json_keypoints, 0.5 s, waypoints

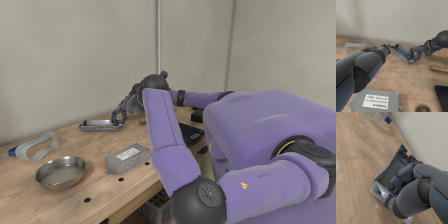R 645 -340 907, 2 1 -100, 100 -7 2, 0, tips 17 35 104, 26 48 105, 7 48 105. L 510 -35 1082, -29 -62 -73, -92 38 5, 26, tips 51 -88 64, 26 -129 85, 7 -129 85. Camera 483 627 1321, -8 -94 -34, -100 8 1
{"right": {"points": [643.2, -340.8, 1026.8, 635.3, -339.2, 906.7, 655.3, -340.6, 907.0], "thumb": [17.2, 35.1, 103.7], "index": [26.3, 47.7, 105.2], "middle": [7.2, 47.7, 105.2]}, "left": {"points": [545.5, 39.9, 1168.6, 489.0, -25.9, 1082.7, 531.5, -43.5, 1080.5], "thumb": [51.1, -87.8, 63.5], "index": [26.3, -129.4, 84.8], "middle": [7.2, -129.4, 84.8]}}

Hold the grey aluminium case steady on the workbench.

{"right": {"points": [636.6, -296.8, 1026.8, 628.8, -291.8, 906.7, 647.3, -299.5, 906.8], "thumb": [19.3, 54.1, 94.6], "index": [26.3, 34.1, 98.1], "middle": [7.2, 41.0, 102.1]}, "left": {"points": [546.7, 40.5, 1163.9, 489.7, -26.4, 1079.1, 532.1, -44.2, 1077.1], "thumb": [51.0, -87.8, 63.6]}}
